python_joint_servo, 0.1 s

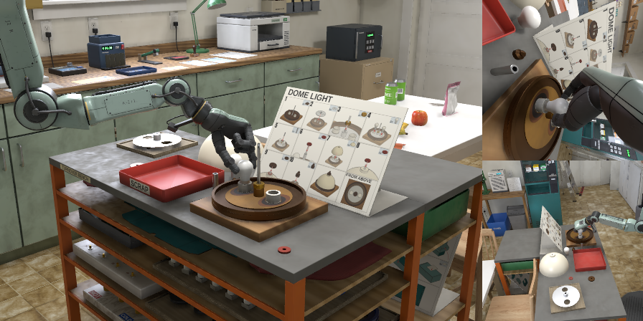R joints 4 2 97 -16 -51 -31, 631 -103 117, 20 -58 -79, 94 33 0, 22, tips 20 27 148, 20 84 149, 8 53 77, -13 50 70. Torso joints 836. Base. Camera 147 -1456 606, 32 90 -31, 94 -33 -1
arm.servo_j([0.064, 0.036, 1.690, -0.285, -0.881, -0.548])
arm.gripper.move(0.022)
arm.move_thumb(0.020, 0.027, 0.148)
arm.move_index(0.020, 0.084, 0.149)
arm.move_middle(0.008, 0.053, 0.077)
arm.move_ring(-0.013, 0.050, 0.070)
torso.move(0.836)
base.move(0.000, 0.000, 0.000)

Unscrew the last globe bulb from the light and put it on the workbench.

arm.servo_j([0.143, 0.015, 1.712, -0.035, -0.843, -0.872])
arm.gripper.move(0.007)
arm.move_thumb(0.021, 0.039, 0.146)
arm.move_index(0.021, 0.074, 0.147)
arm.move_middle(0.008, 0.054, 0.076)
arm.move_ring(-0.013, 0.050, 0.069)
